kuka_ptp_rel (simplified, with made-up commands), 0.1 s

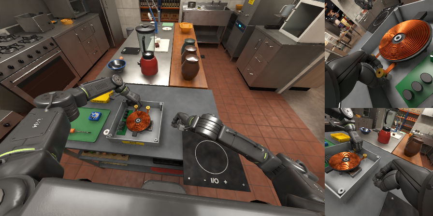R joints 33 40 -56 135 28 -74 74, 399 -23 152, -6 43 -90, 99 16 1, 0, tips 13 36 102, 20 42 105, 4 41 105, -8 35 51, -18 34 46. L joints 73 38 -94 54 127 -68 -95, 566 229 60, 1 0 -100, 13 99 0, 24, tips 13 -21 104, 20 -58 105, 5 -58 105, -8 -34 56, -18 -33 50. Torso joints 819. Base. Head 6 52. Camera 129 8 623, 62 6 -78, 10 -99 0

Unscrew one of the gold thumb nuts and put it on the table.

L: GRIP(4.4)
L: SET_thumb({thumb_x 0.9, thumb_y -8.4, thumb_z -3.1})
L: SET_index({index_x -0.5, index_y 4.0, index_z -1.2})
L: SET_middle({middle_x 0.0, middle_y 3.6, middle_z -1.6})
L: SET_ring({ring_x 0.0, ring_y 0.0, ring_z -1.1})
